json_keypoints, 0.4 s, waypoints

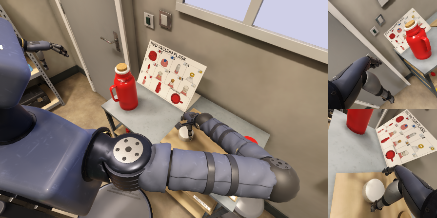R 434 -354 83, 0 0 -100, 90 43 0, 96, tips 15 -12 123, 24 105 124, 6 105 126, -10 40 66, -21 39 59. L 529 361 291, 21 -15 -97, -79 55 -26, 96, tips 15 12 123, 21 -106 124, 4 -106 125, -13 -107 122, -28 -104 102. Camera -62 -322 817, 62 12 -78, 23 -97 3
{"right": {"points": [434.0, -353.5, 203.5, 381.4, -378.4, 83.6, 486.3, -328.8, 83.4], "thumb": [14.9, -11.8, 123.1], "index": [24.1, 104.8, 124.4], "middle": [6.1, 105.4, 125.5], "ring": [-9.9, 40.3, 66.0], "little": [-21.5, 39.4, 59.3]}, "left": {"points": [503.2, 378.6, 407.3, 482.8, 393.1, 276.4, 574.7, 329.0, 306.4], "thumb": [15.1, 12.0, 123.1], "index": [21.1, -105.7, 124.2], "middle": [4.0, -106.2, 125.3], "ring": [-12.5, -106.9, 121.5], "little": [-28.1, -104.4, 102.2]}}

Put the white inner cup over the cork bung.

{"right": {"points": [432.1, -357.9, 190.2, 379.5, -382.3, 70.2, 484.6, -333.3, 70.2], "thumb": [14.9, -12.0, 123.4], "index": [24.0, 104.4, 124.5], "middle": [6.0, 105.2, 125.4], "ring": [-9.9, 40.3, 66.1], "little": [-21.3, 39.5, 59.3]}, "left": {"points": [503.5, 378.9, 407.0, 483.0, 393.3, 276.1, 575.0, 329.3, 306.1]}}
